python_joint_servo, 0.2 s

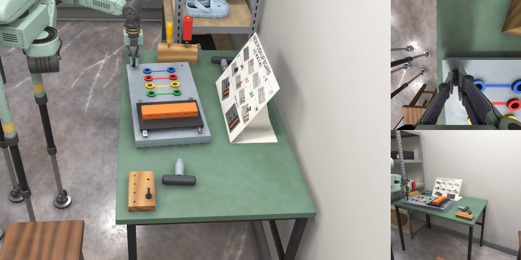R joints -113 109 89 118 73 82 -113, 483 338 77, 0 -1 -100, 94 33 0, 7. Torso joints 606. Base. Camera 993 -1410 1197, -9 76 -64, 98 17 6
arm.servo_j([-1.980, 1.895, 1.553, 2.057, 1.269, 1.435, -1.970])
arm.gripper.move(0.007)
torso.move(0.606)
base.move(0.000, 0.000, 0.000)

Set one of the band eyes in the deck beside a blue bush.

arm.servo_j([-1.978, 1.892, 1.559, 2.058, 1.274, 1.430, -1.972])
arm.gripper.move(0.000)
